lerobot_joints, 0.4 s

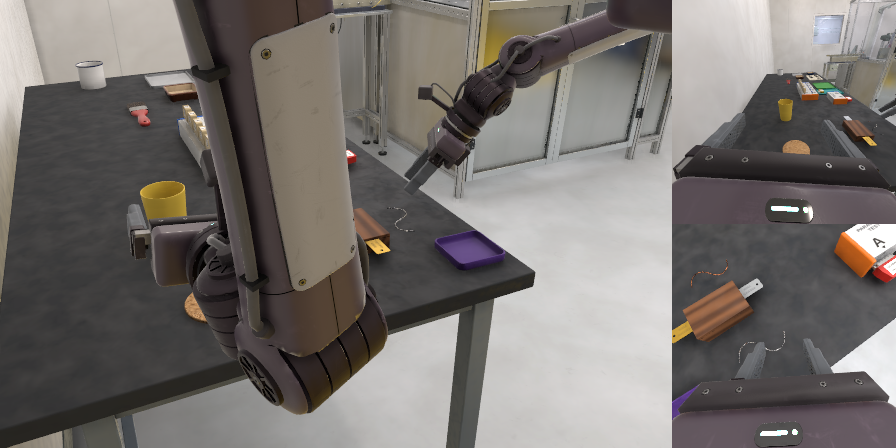R joints 38 37 -71 79 -27 -17 -125, 547 -90 902, 42 42 -80, 70 -71 0, 54. L joints -51 85 -34 100 75 16 -113, 354 427 1076, 96 -26 -11, -27 -96 -12, 110. Torso joints 930. Camera -158 645 1344, 70 -54 -47, -62 -78 -2
{"right_j1.pos": 37.8, "right_j2.pos": 37.1, "right_j3.pos": -70.9, "right_j4.pos": 78.8, "right_j5.pos": -27.2, "right_j6.pos": -17.3, "right_j7.pos": -125.2, "right_grip.pos": 49, "left_j1.pos": -51.2, "left_j2.pos": 85.0, "left_j3.pos": -33.9, "left_j4.pos": 100.1, "left_j5.pos": 74.7, "left_j6.pos": 16.0, "left_j7.pos": -112.8, "left_grip.pos": 100, "t1.pos": 930.3}

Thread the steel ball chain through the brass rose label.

{"right_j1.pos": 39.2, "right_j2.pos": 30.1, "right_j3.pos": -72.3, "right_j4.pos": 68.7, "right_j5.pos": -25.8, "right_j6.pos": -15.0, "right_j7.pos": -127.5, "right_grip.pos": 24, "left_j1.pos": -51.2, "left_j2.pos": 85.0, "left_j3.pos": -33.9, "left_j4.pos": 100.1, "left_j5.pos": 74.7, "left_j6.pos": 16.0, "left_j7.pos": -112.7, "left_grip.pos": 100, "t1.pos": 930.3}
